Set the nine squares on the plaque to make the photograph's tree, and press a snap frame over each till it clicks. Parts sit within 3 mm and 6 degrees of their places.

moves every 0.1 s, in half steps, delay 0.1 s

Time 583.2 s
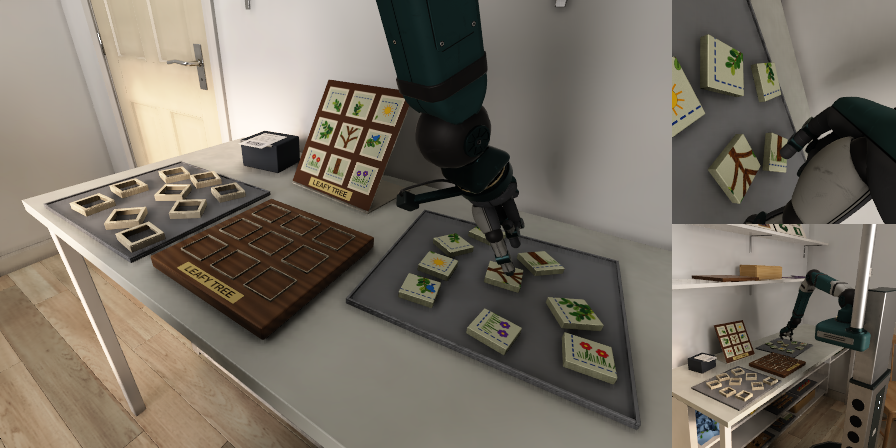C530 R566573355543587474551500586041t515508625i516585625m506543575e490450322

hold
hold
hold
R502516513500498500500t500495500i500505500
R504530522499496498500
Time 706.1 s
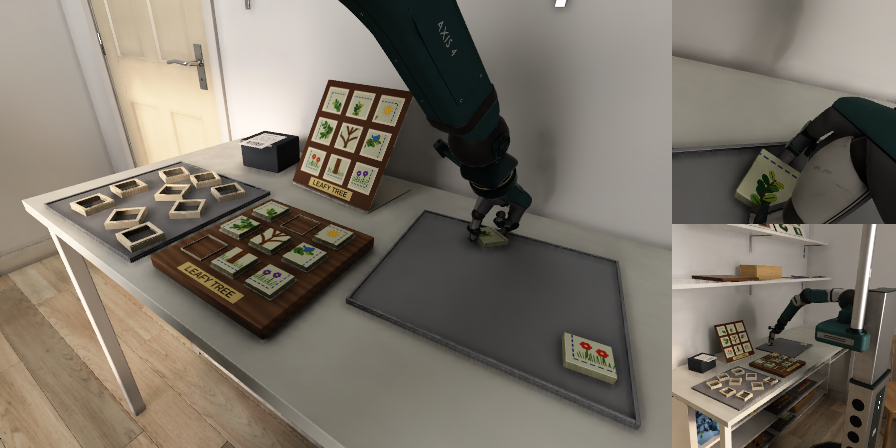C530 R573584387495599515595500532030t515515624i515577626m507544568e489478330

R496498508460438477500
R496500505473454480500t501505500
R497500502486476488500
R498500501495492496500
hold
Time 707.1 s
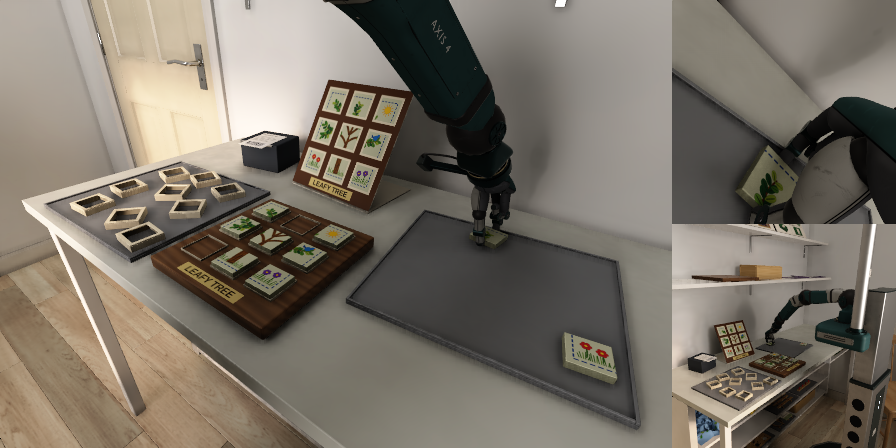C530 R572584387510599490573500568030t515516624i515577626m507544567e487480332

R496468501
R466446501501500502500
R428434501501498504500
R387434502502496506500
R356448500502494509500
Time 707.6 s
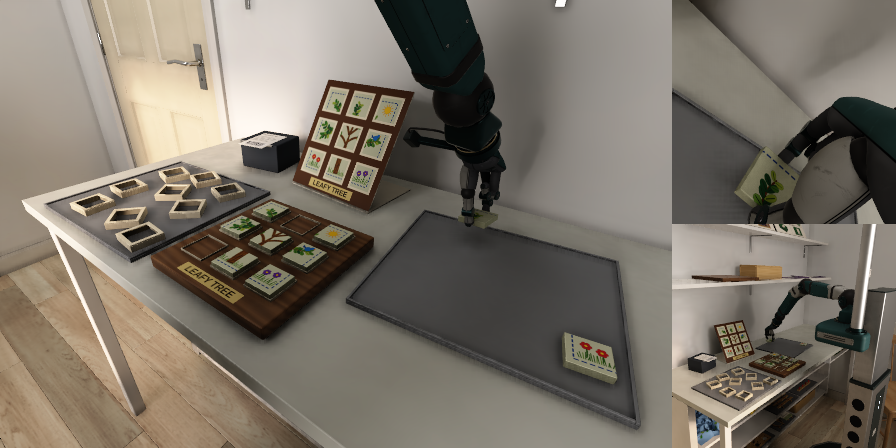C530 R563572388509599491573500569030t515516624i515577626m507544567e486464333

R337468502502494509500
R334486504501492512500
R334500504501490512500
R334510504500490510500
R334518504500488510500
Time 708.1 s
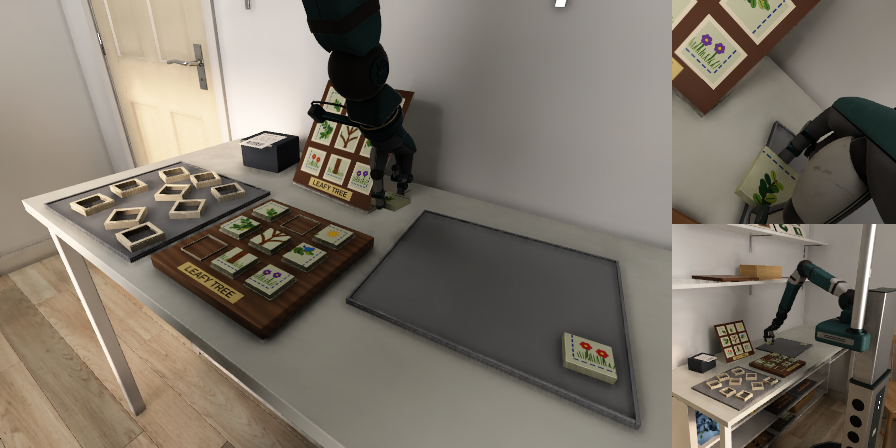C530 R522567388502600493567503574030t515516624i515577626m507544567e473438338

R340526507500488510500
R365532506502488509500
R399534505500490507500
R442524503
R475510504
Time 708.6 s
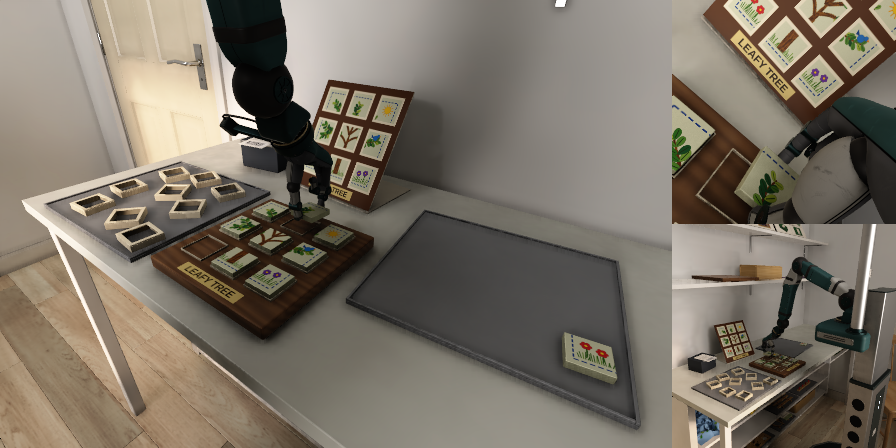C530 R489574389497600494560507580030t515516624i515577626m507544567e462434346

hold
hold
hold
hold
R492506503500498500500
R486512505
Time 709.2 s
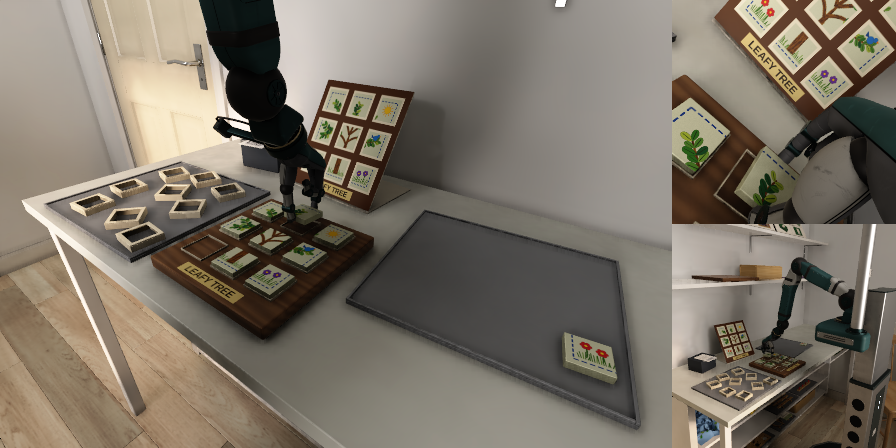C530 R487574390496600494559507580030t515516624i515577626m507544567e461435348

R490518503502498499500
R496518501
R500514500
R501508502
R503504500
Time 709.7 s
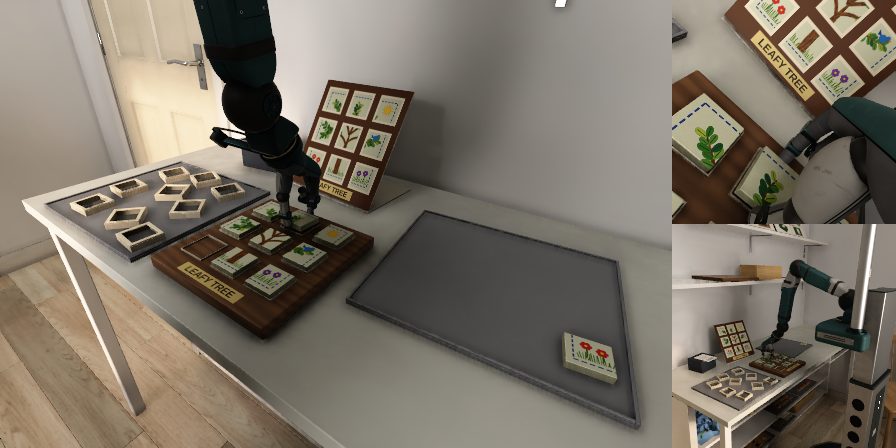C530 R486578390496600495558506581030t515516624i515577626m507544567e461438350

R506502501
R504504499503500498500
R500504497508500494500
R498506497508500494500
R496504498506500495500
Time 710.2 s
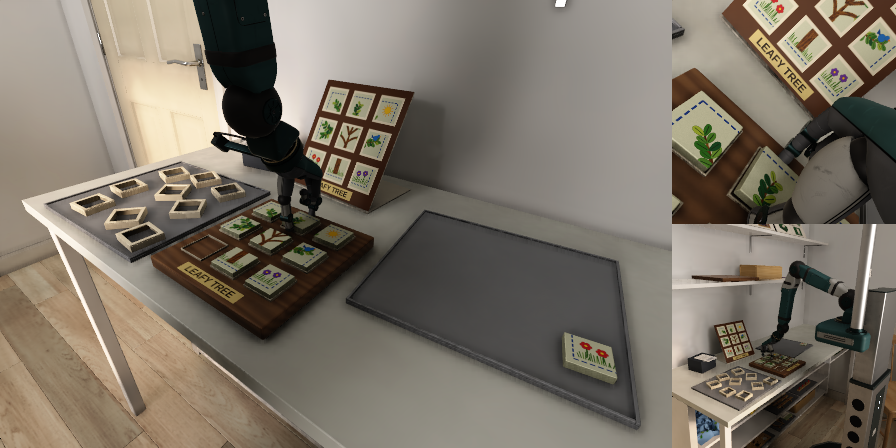C530 R486579390498600497558503581030t515515624i515576626m507544567e462440350

hold
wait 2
R500502500t500502500i500498500
R500504500t501500500i500499500
R500502500t500498500i500502500
R500500500t500496500i500504500
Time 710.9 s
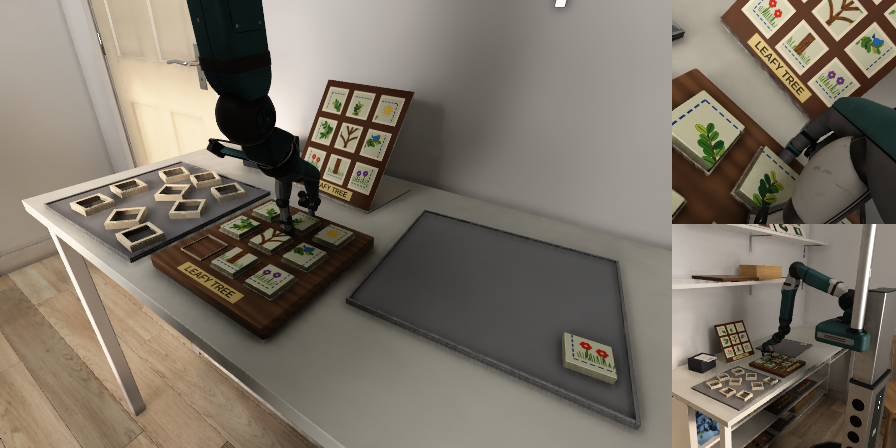C530 R486579390501600500558499581031t515514624i515577626m507544567e462441350

R500496500t500492500i500510500m500500502
R500490500m500499504
R500478500t500497500i500505500m500499505
R505468496500502500500i500500499m500500504
R522464483502512503500t500501500m500500503
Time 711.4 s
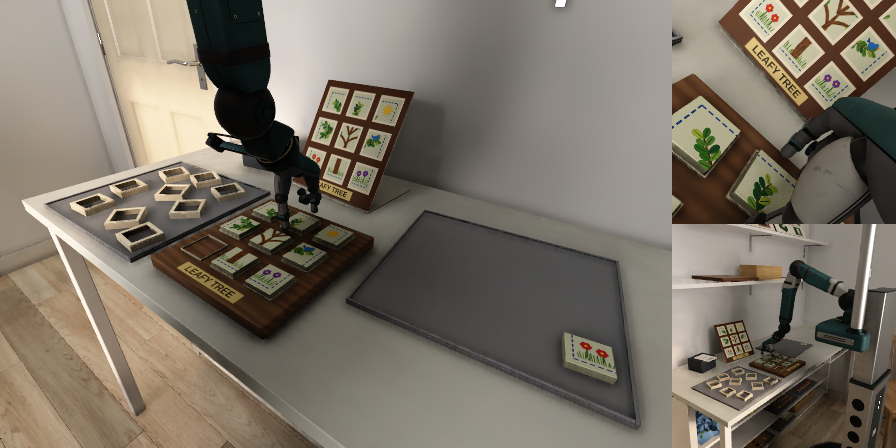C530 R486576390500600500558500581043t515507625i515587626m507543571e461439350

R545464464505526506500
R576466441510540510500
R597474425511550512500
R607484415514556512500
R610492413516556511500
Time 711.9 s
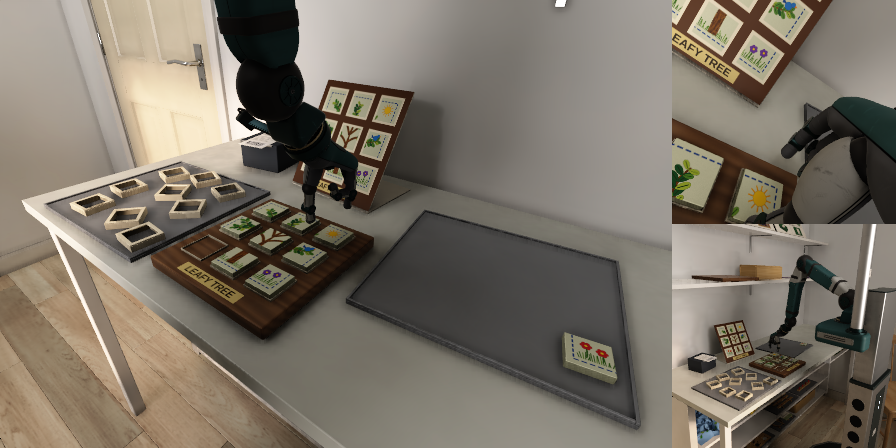C530 R502568378494599509581500559041t515508625i515586625m507543574e467431340

R613498411516556508500
R613502408518554507500
R612502406518554504500
R611502405520552503500
R614502405520550500500
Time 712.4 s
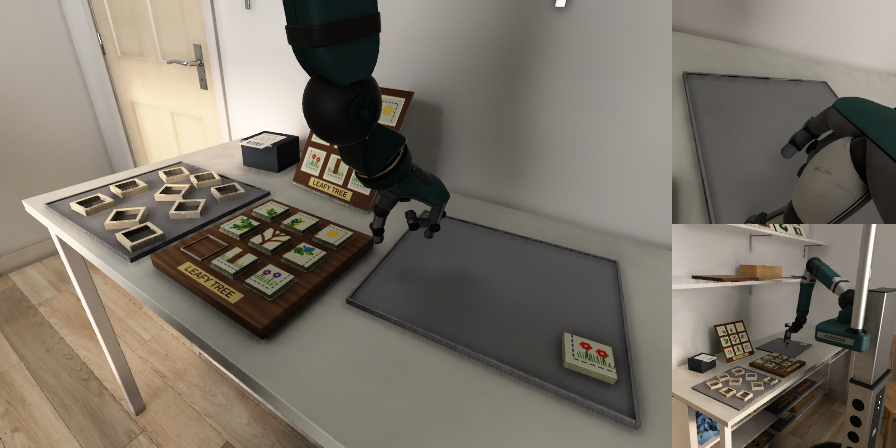C530 R530568357496596527599500514041t515508625i515586625m507543574e481433324

R614504405519548498500
R614510402520546497500
R614516402519544496500
R614526402520542493500
R609538406520540493500
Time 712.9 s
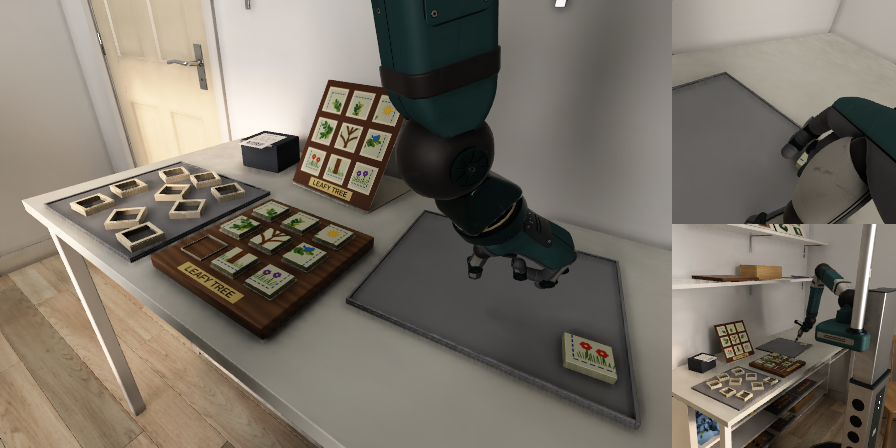C530 R559570334511590543596500473041t515508625i515586625m507543574e491441309

R592548419517532492500
R569552439511522494500
R538534464506512495500
R514514482
hold
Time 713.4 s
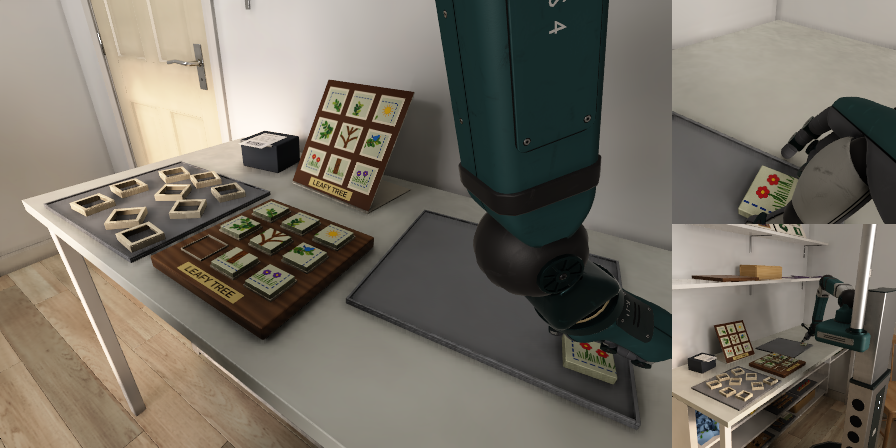C530 R577579320525584549589501454041t515508625i515586625m507543574e498457299

hold
hold
hold
R500510500t500504500i500494501
R499518498
R499522498i500495500
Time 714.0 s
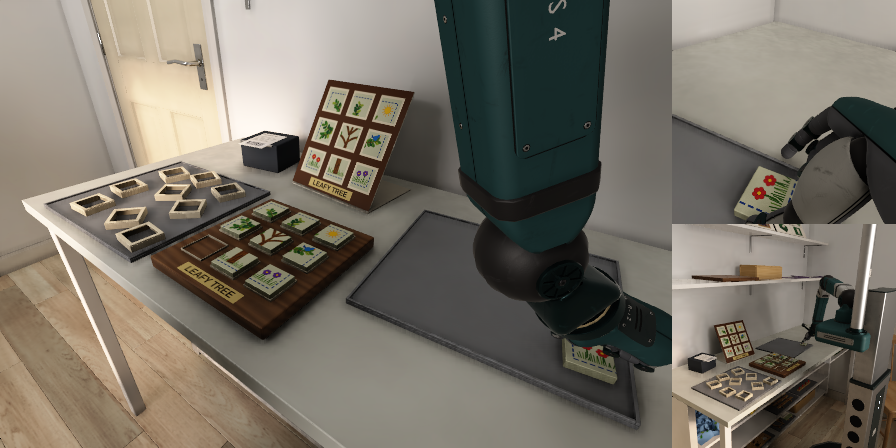C530 R577580319525584548588500453040t515509625i515584625m507543574e499459299

R500520500t500503500i500495500
Rt500503500i500495500
R500504500t500503500i500495500
Rt500504500i500494500
R499502498502502499500t500503500i500496500
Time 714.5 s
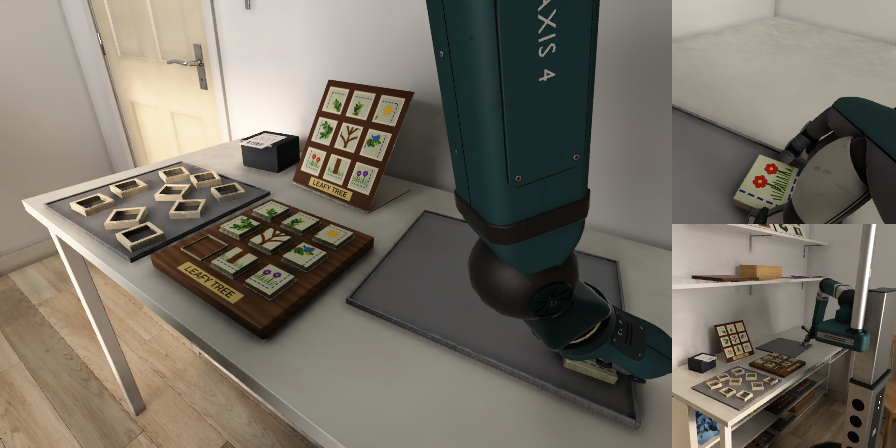C530 R577584319525584548589500453031t515513625i515576626m507543574e499462299

R499502498509508496500t500504499i500495499m500500498
R496502498516512491500t501507499i501494499m500500497
R496504498520514487500m500500497
R496504498520514487500m500500497
R499502498514510492500
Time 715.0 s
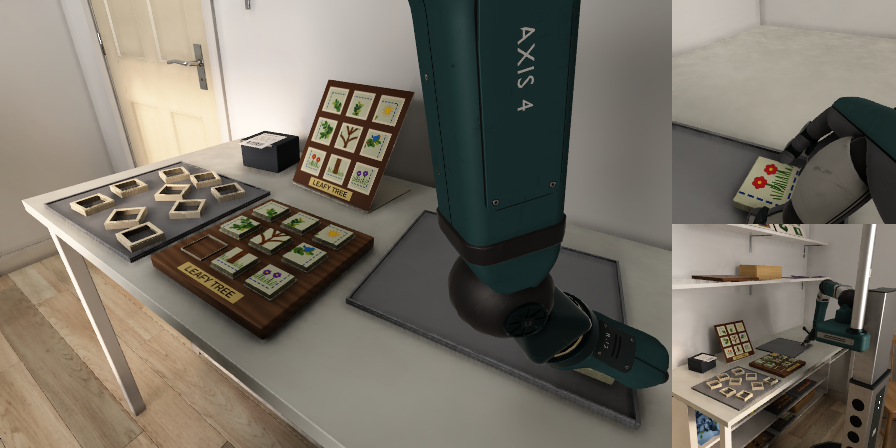C530 R576584319535576555584500446030t515514624i515575626m507543571e499464299

Rt500506500m500500498
hold
hold
Rt500503500i500497500
R500502500t500500499i500499500m500500501
R500500500t500498500i500502500
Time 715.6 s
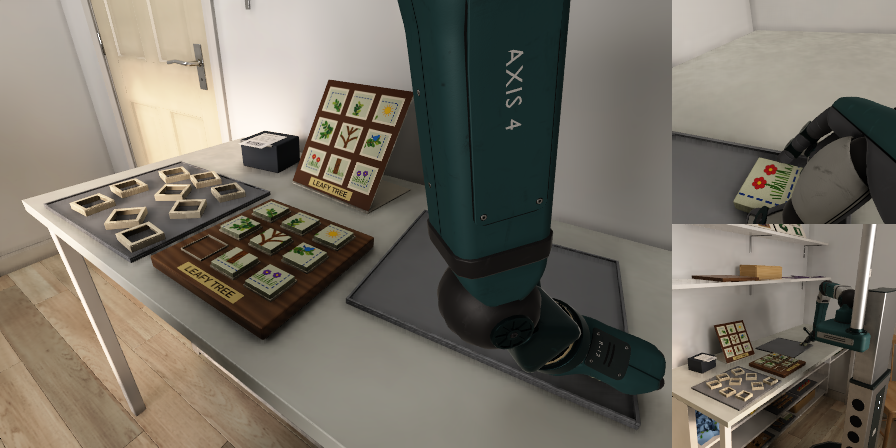C530 R576584319539573557583500444031t515513624i515575626m507543568e500466299

R500498500t500496500i500504500
R500494500t500492500i500511500m500500501
R501490502497498502500t500495500m500500503
R502480503486490508500t500499500i500505499m500500504
R505474504472478516500
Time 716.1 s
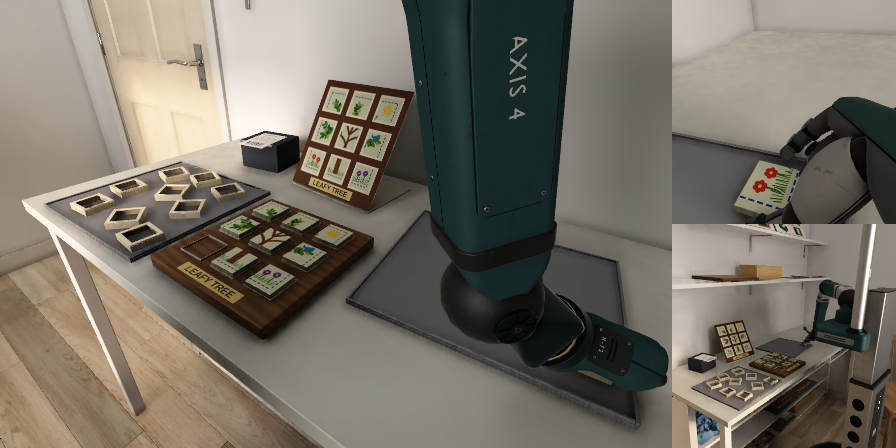C530 R576583319537574556583500445043t515506624i515585626m507543571e500465299

R508476507452460523500m500500502
R507484510439444525500
R507490512434430519500
R505494514434422512500
R502496513437418502500
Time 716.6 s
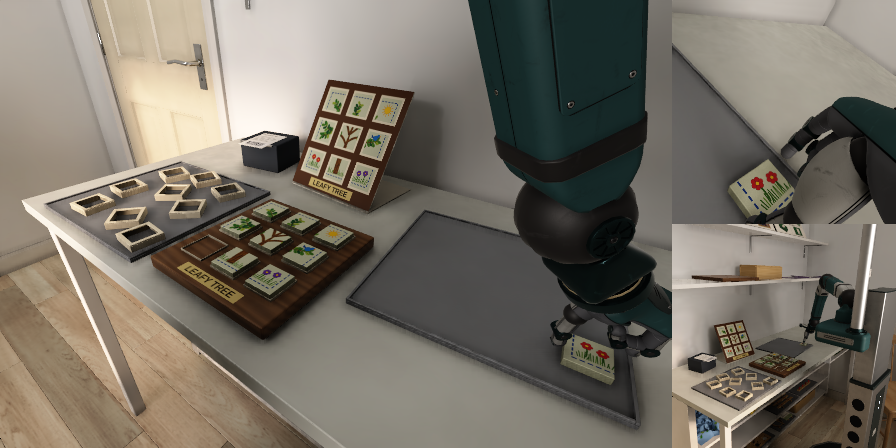C530 R577580320504597523599499487041t515508624i515585625m507543574e498456300

R498498511440416493500
R496500511441416481500
R493502510442418473500
R490504510444424465500
R488506507448432457500
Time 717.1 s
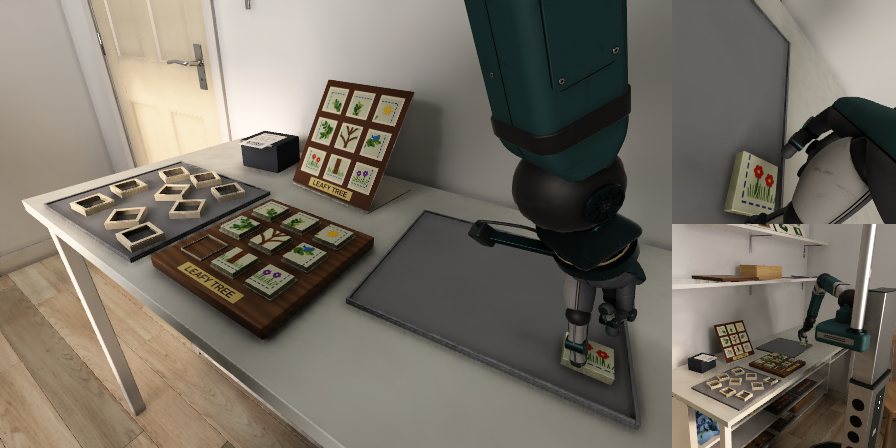C530 R577579320520595474582499558041t515508624i515585625m507543574e497455304

R489506506458446457500
R491506502468464464500
R496504501482482479500
R497502500494494492500
hold
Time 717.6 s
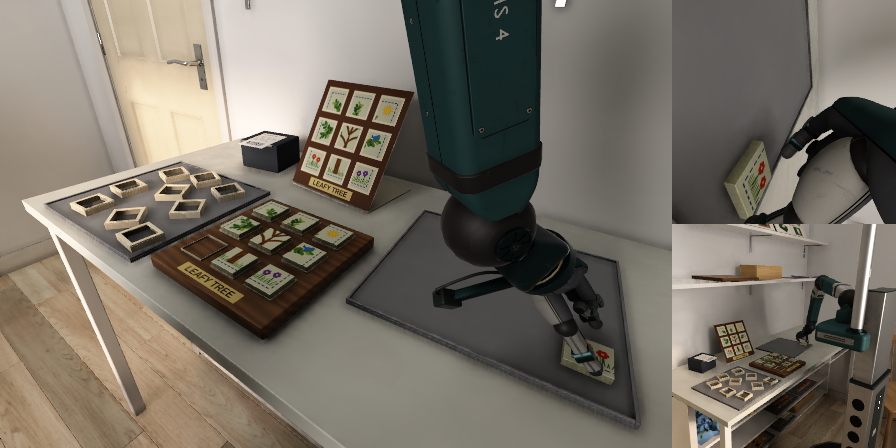C530 R576580321556574462556500583041t515508624i515585625m507543574e497458307

R500500500500500500500
Rt500505500i500494500
R500508500
R500516500499500498500i500494500
R498520501t500503500i500495500
R498520501t500503500i500496500
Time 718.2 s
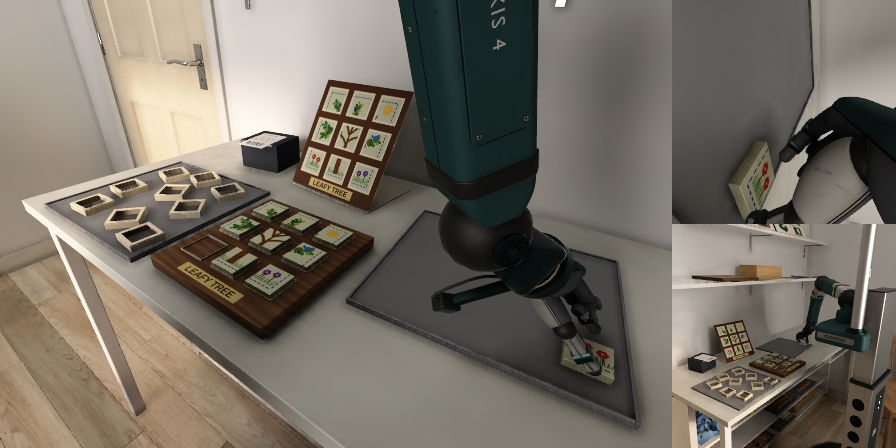C530 R576581321556573462556500583034t515512624i515579625m507543574e497460307

R498512501500500500500t500503500i500495500
R500504500t500499500i500499500
Rt501503500i500497500
R500500500502502503500t501505500m500500497
R504498499512512516500t501506500i500496500
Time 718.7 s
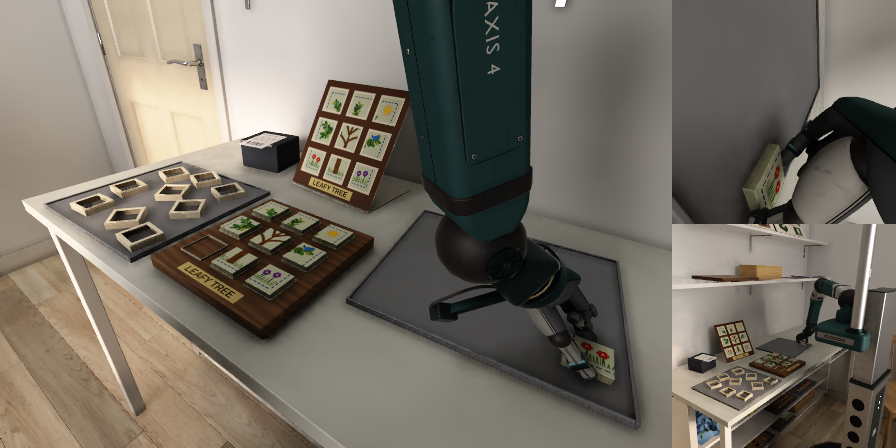C530 R576584321556573462556500583031t515513624i515576625m507543574e498462307

R508496497524528529500m500500497
R510494497541548542500i501495500m500500497
R512494496550566547500
R511496494557578543500m500501498
R508496491560584533500
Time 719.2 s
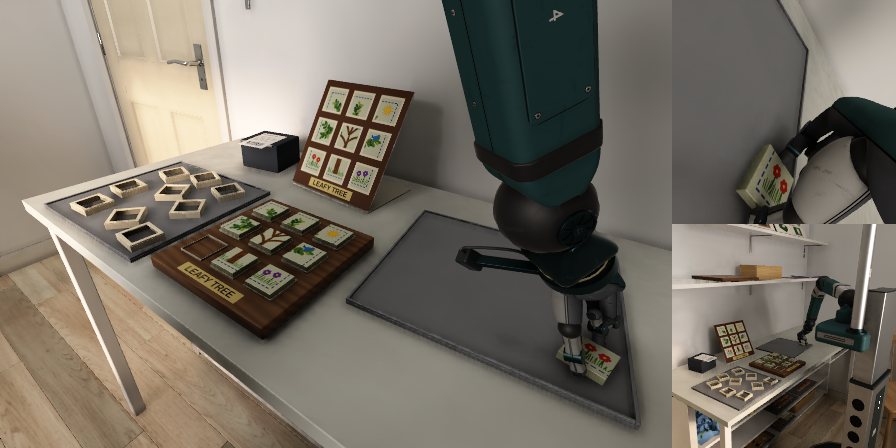C530 R577584321517595475583499555030t515515625i515576626m507543569e498459305

R504498489563588521500
R502500489561586512500
R498502491552570503500
R500500493540552497500
R498502494523530498500
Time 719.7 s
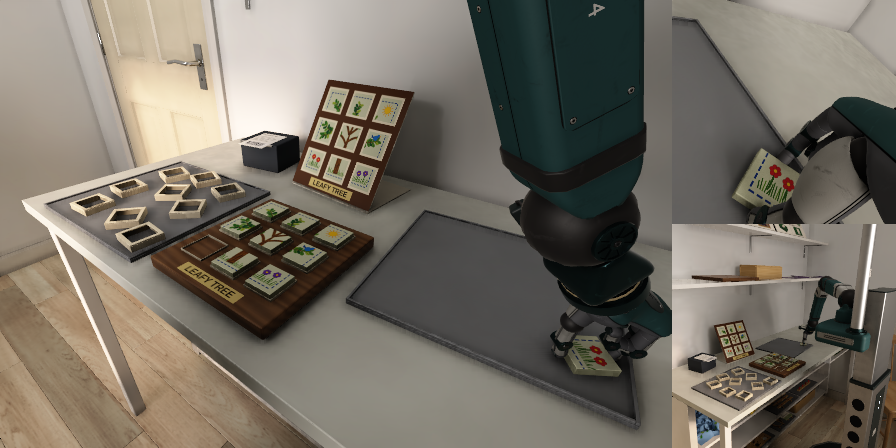C530 R577584320503598522599500488031t515514625i516576626m507544568e498459301

hold
hold
hold
R500484500
R496466505
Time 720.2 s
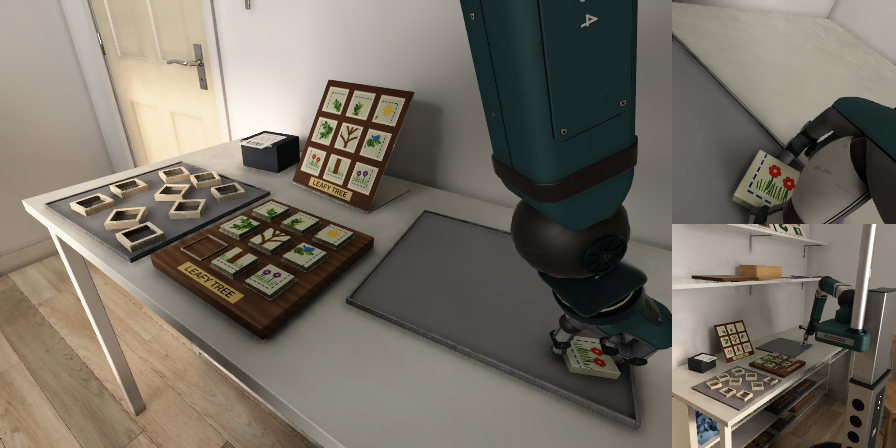C530 R577584320506596528598500479031t515514625i516576626m507544568e499460300

R478444524500494500500
R452434546497486502500
R424436572494478502500
R401448591494472505500
R384468599494470505500
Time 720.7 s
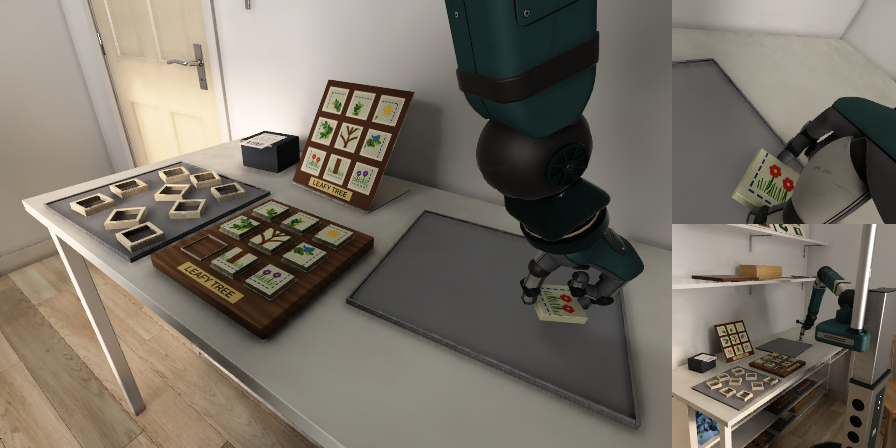C530 R565569330502596526600500490031t515514625i516576626m507544568e494445304

R379484598494468505500
R372496593494468502500
R367500586494468502500
R361502578494466502500
R357500572494466502500
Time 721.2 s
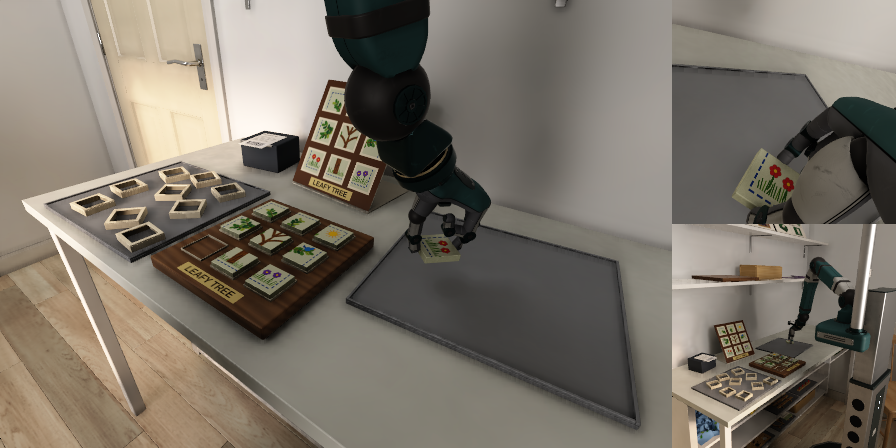C530 R533566352494598520598502518031t515514625i516576626m507544568e483433318

R353500564495466504500
R350500557495466504500
R349502548496464501500
R345502540496462501500
R345504533496462501500
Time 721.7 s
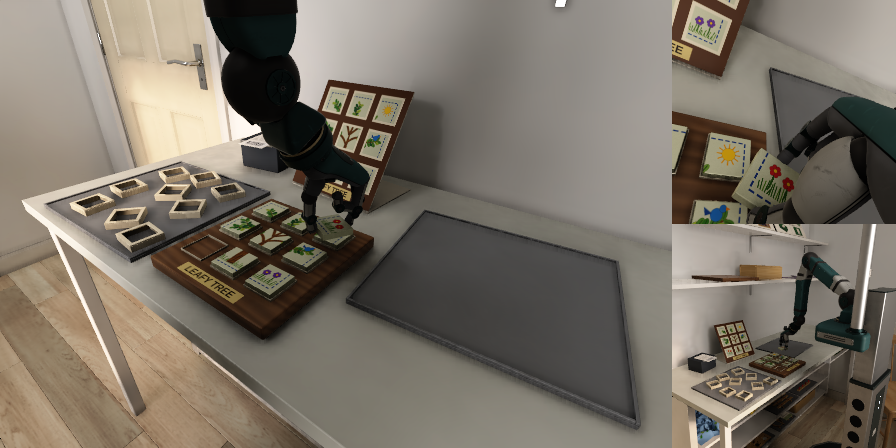C530 R497566365488599513588504547031t515514625i516576626m507544568e471427332

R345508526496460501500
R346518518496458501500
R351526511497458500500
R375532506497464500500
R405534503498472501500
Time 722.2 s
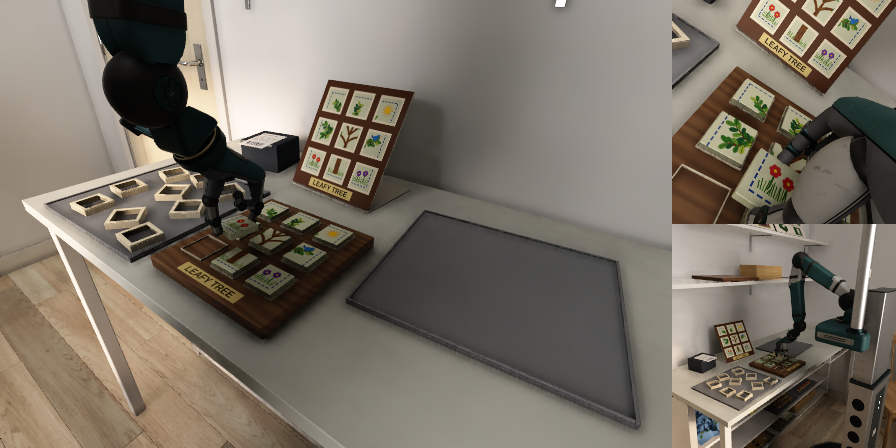C530 R460570369487599504567506574031t515514625i516576626m507544568e455428347

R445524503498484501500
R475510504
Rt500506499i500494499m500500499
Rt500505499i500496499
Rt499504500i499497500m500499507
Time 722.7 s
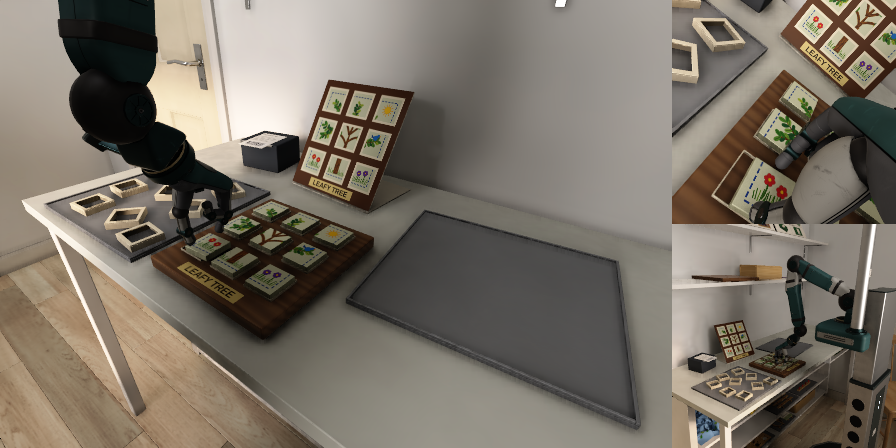C530 R450574370486599502559507580023t516520624i516570625m507544567e449433354

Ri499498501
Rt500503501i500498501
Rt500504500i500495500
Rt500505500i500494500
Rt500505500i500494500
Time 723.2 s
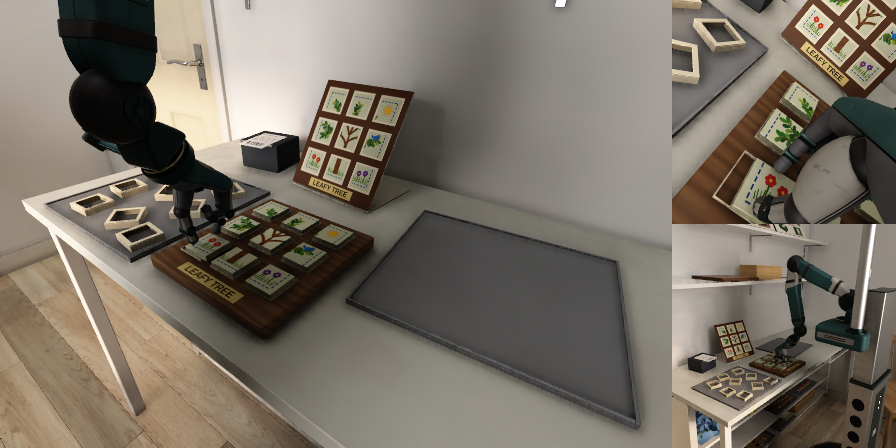C530 R450574370486599502559507580014t515525624i515565626m507543574e449433354

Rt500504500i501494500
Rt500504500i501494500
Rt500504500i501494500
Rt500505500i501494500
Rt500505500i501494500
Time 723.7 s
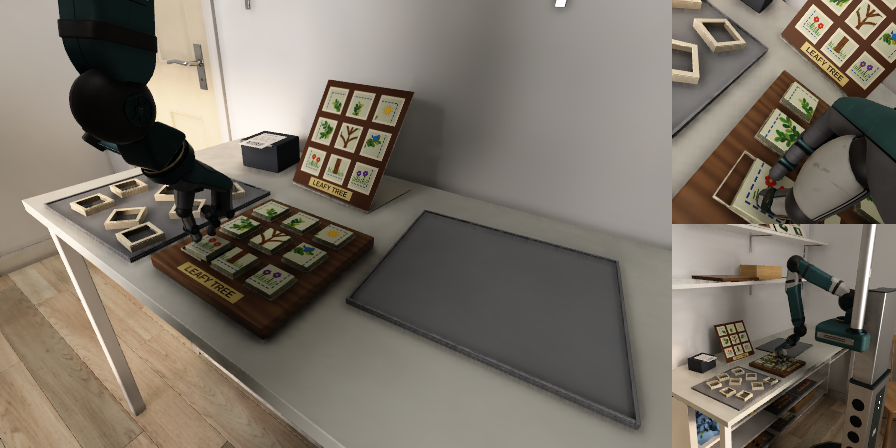C530 R450574370486599502559507580003t515532624i516556626m507543574e449433354

Rt499505500i500495499
Rt500494500i499507500
R500500500502498499500t500481500i498525500
R500500497502496496500t500474500i499532500
R500500497502496496500
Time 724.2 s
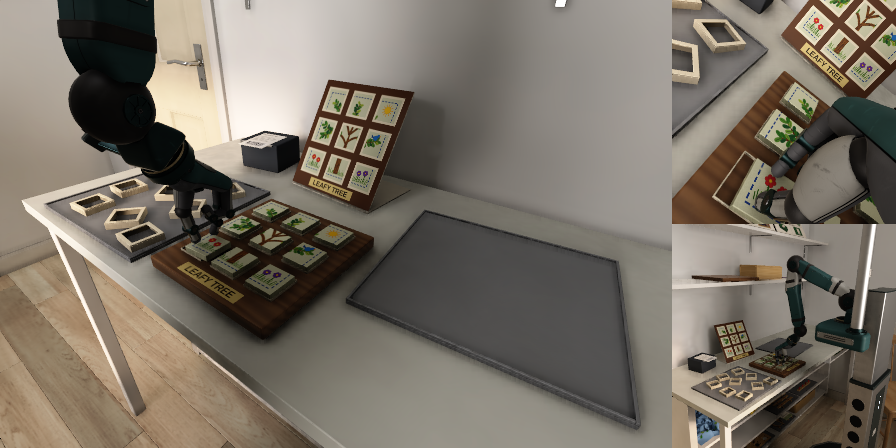C530 R450574370487599502559506581017t515524625i515568626m507543575e449433354

R502500496502496496500
R502502496504496495500
R502502496504496495500
R500500497504496495500
R500500497502496496500
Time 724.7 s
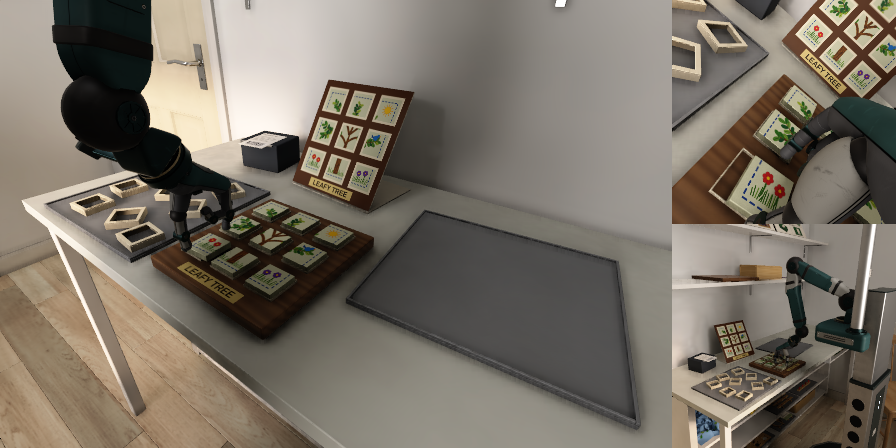C530 R451574369491600504556502583040t515509625i515585625m507543575e449435355

hold
hold
hold
R500508500t501505500i500495500
R500514500
R500518500t500505500i500495500
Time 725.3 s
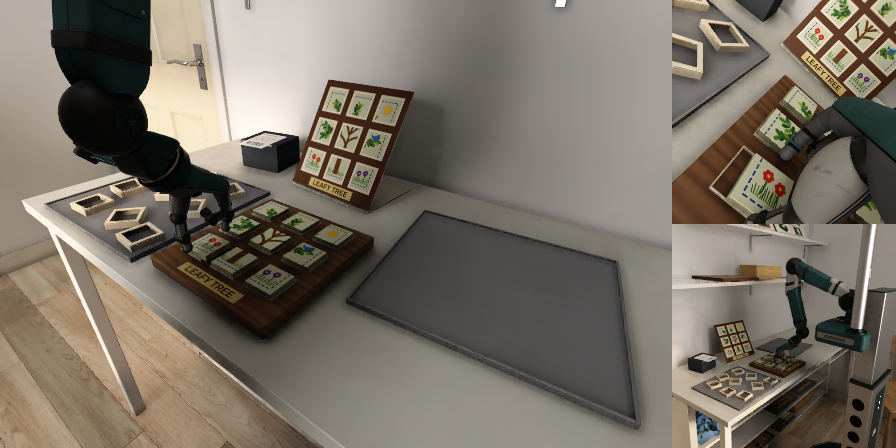C530 R451575369492600504555500584037t515511625i515582626m507543575e450436355

R500518500t500504500i500495500
R500512500i500495500
Rt500503500i500495500
Rt500501500i500498500
Rt500504499i500496499m500500497
hold
Rt500505499i500495499m500500497
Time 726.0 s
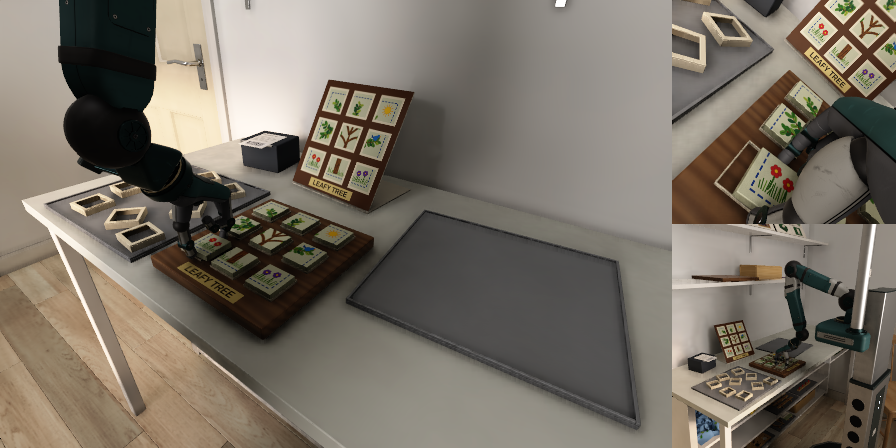C530 R451578369492600505555500584030t515514624i515577625m507543574e450440357

R500496500t500505500m500500497
R500492500m500500497
R500486500m500500497
R500484500
R501484504498506507500
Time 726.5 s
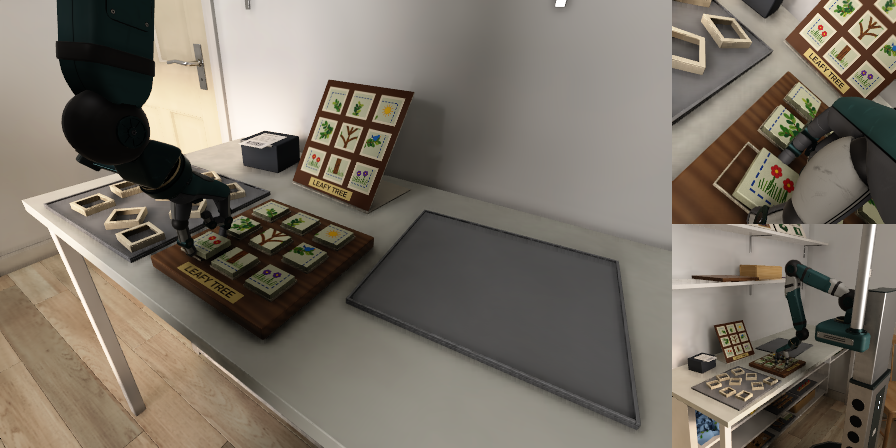C530 R451577369492600504555500584030t515515624i515576625m507543569e450438356

R499488508492512513500
R498492507493510510500
R500496503
hold
R500500500500500500500
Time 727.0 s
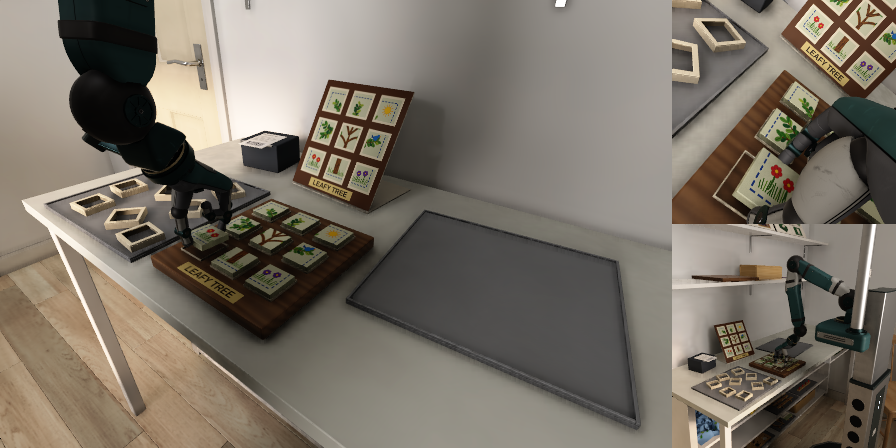C530 R450574370486599502559507580030t515515624i515576625m507543568e449433354

hold
R491506504
R484512509501498502500
R489518508
R495518504
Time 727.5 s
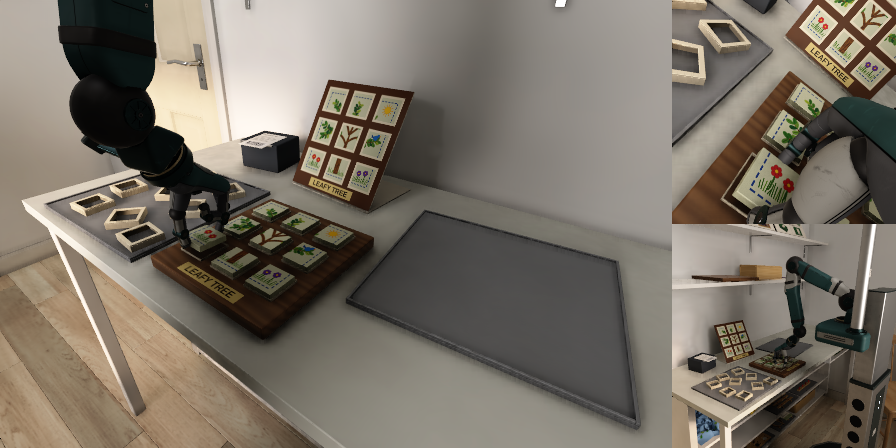C530 R448576371485599502558507581030t515515624i515576625m507543568e448434355

R500514500
R500508500
R503504500
R506502501
R504502499503500498500
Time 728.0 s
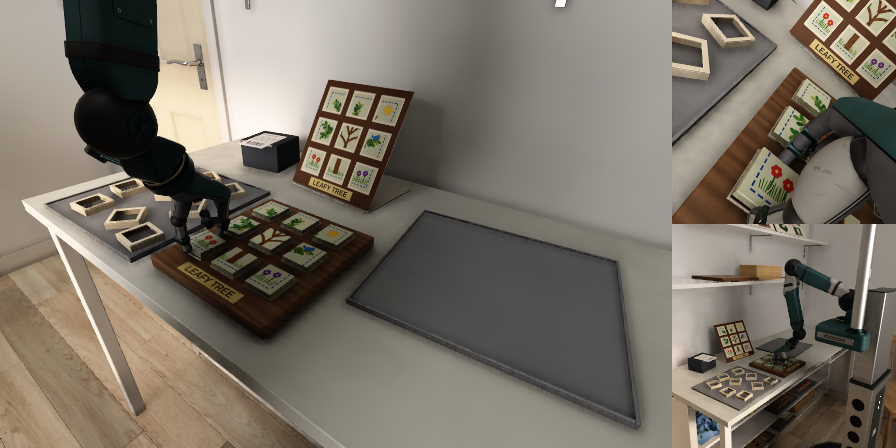C530 R449578371485599502559507581030t515515624i515576625m507543568e448438357

R500504497509500496500
R499504498509500496500
R497504500508500497500
R497502500
hold
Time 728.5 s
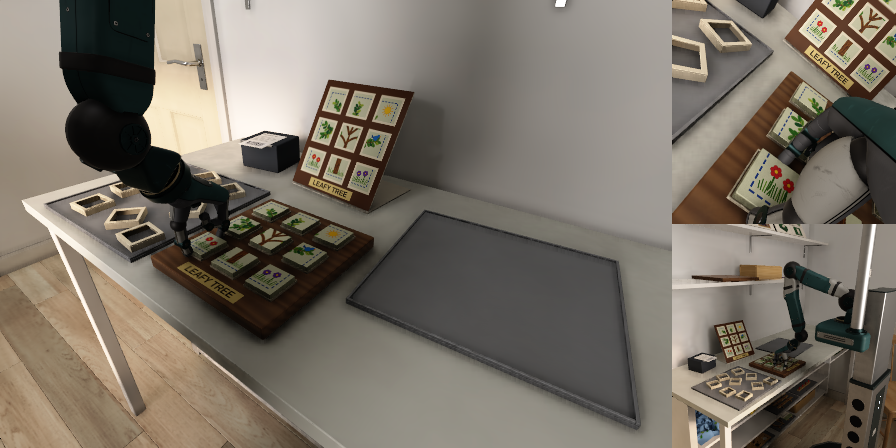C530 R448579371488599508559501581030t515514625i515576625m507543568e449441358

hold
R500502500t499503500i500498500
Rt501500500i500499500
Rt500498500i500502500
R500500500t500496500i500504500
R500496500t500490500i500512500m500500502
R500488500i500512500m500500504
R500478500t500494500i500508500m500500505
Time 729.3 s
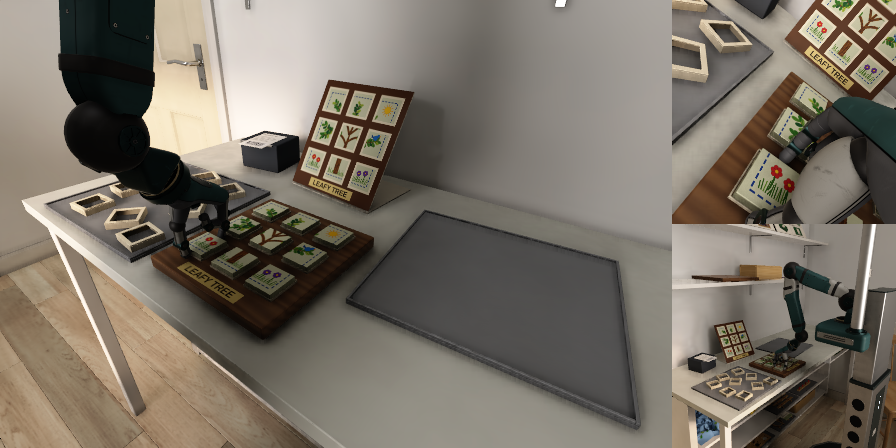C530 R448579371488599508559501581038t515509625i515582625m507543568e449441358

R497468502500498500500t500499500
R486464521499492498500m499500502
R470464547498482497500
R451468579496470495500m500500501
R435474601497462492500
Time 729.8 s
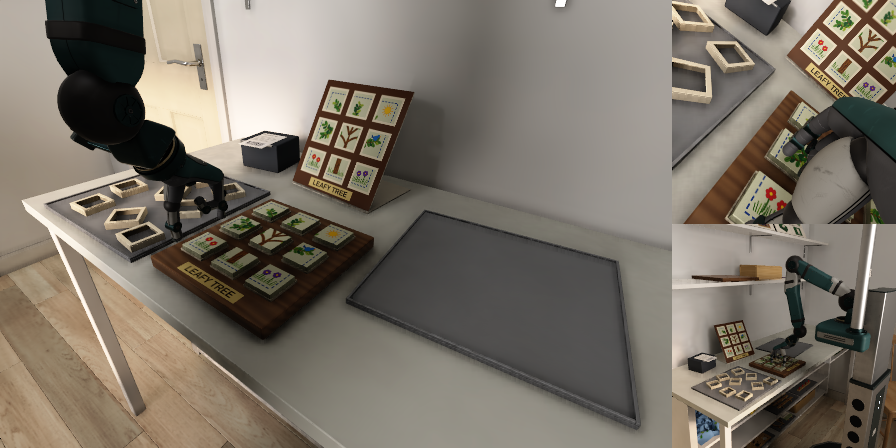C530 R446572375488599507553500585047t515504625i515589625m506543573e444432356

R425484613497460492500
R421492619497462492500
R418502621498464491500
R418512621500464493500
R419522618501466492500
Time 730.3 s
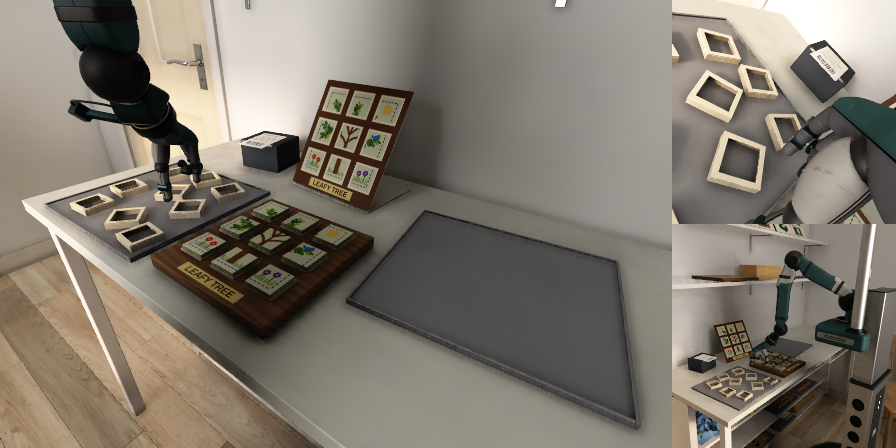C530 R428568404494600501522501597047t515504625i515589625m506543574e426429359

R422532613501470492500
R435544593501476494500
R451546569502484496500
R473532538502492499500
hold
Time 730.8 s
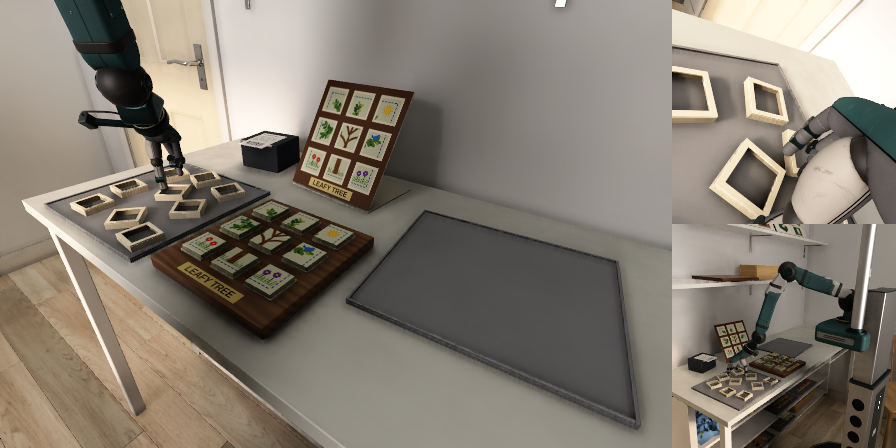C530 R412577430501600499499501600047t515505625i515589625m506543574e415443366

hold
hold
R502510499t500504500i501494500
R502518499
R502524499i500494500
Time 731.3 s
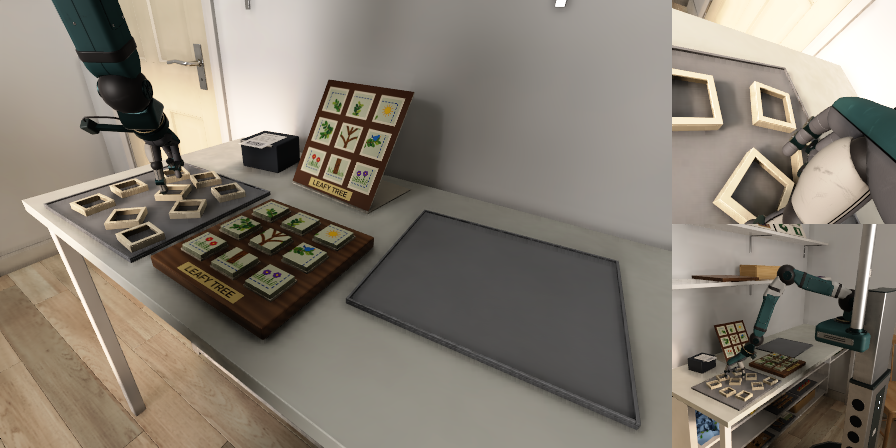C530 R410579431501600500498500600045t515505625i515588625m506543574e415446367

R502522499t500503500i500494500
R502514499t500503500i500495500
R500504500t500503500i500495500
Rt500502500i500497500
R500500500500502503500t500503500i500496500m500500497
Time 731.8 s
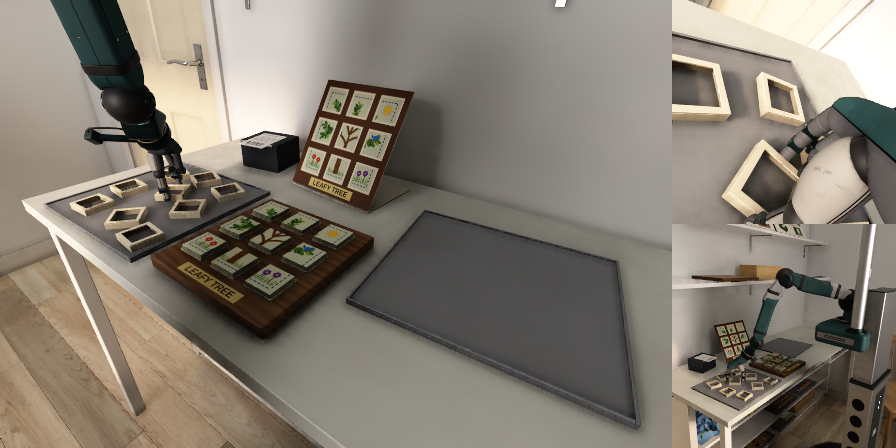C530 R411583431501600500498500600038t515509625i515580625m506543574e415449368

R502502499500512510500t500504500i500495500
R504500499502524516500m500500497
R506502498503528520500t501505500m500500497
R504502499502528519500
R502502499500518513500
